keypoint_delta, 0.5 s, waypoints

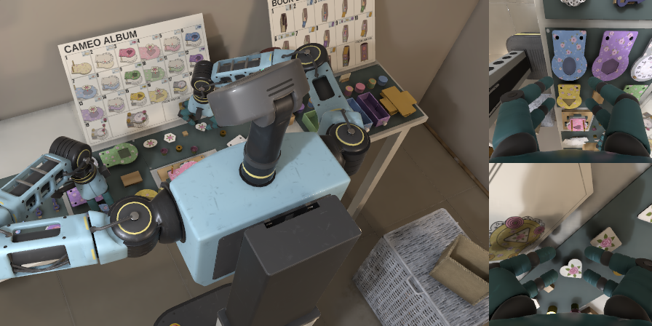R 12 1200 1022, 2 100 8, 97 0 -24, 33, tips 19 -25 109, 19 25 110, -19 25 109, -19 -25 109. L -226 1116 675, 19 98 11, -46 -1 89, 48, tips 19 32 131, 19 -32 131, -19 -32 131, -19 32 131. Base. Camera 1204, 10 80 59, 99 -12 0

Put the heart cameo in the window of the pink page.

R500500500t500500500i500500500m500500500r500500500 L483519488497501503501500495t500501500i500499500m500501500r500500500 B500500500
